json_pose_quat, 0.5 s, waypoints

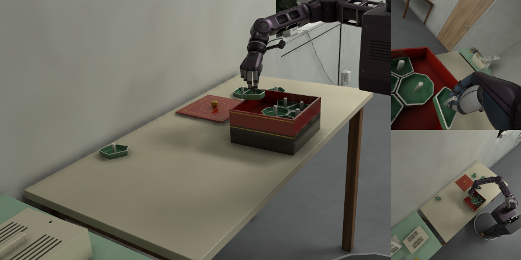R 461 113 169, -1 7 -100, -35 94 7, 5, tips 12 31 105, 20 48 106, 5 49 106, -8 34 51, -18 34 46. Base. Camera -498 1273 673, 68 -62 -40, -70 -71 -8
{"arm": {"position": [0.461, 0.113, 0.169], "rotation": [0.001, -0.177, 0.984, 0.034], "gripper": 0.005, "thumb": [0.012, 0.031, 0.105], "index": [0.020, 0.048, 0.106], "middle": [0.005, 0.049, 0.106], "ring": [-0.008, 0.034, 0.051], "little": [-0.018, 0.034, 0.046]}, "base": [0.000, 0.000, 0.000]}

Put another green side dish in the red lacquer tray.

{"arm": {"position": [0.460, 0.112, 0.129], "gripper": 0.000, "thumb": [0.013, 0.039, 0.103], "index": [0.019, 0.044, 0.105], "middle": [0.005, 0.047, 0.104], "ring": [-0.008, 0.035, 0.051]}}
